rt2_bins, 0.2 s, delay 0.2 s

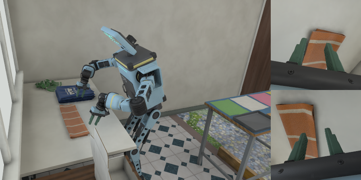R 459 -215 913, 34 5 -94, -93 -15 -34, 38. L 463 232 894, 42 -1 -91, 90 12 42, 39. Base. Camera 809 1556 1769, -41 -82 -40, -90 43 6

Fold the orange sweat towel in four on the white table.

0 127 125 130 127 134 127 159 134 128 126 122 134 151 158 128 128 128
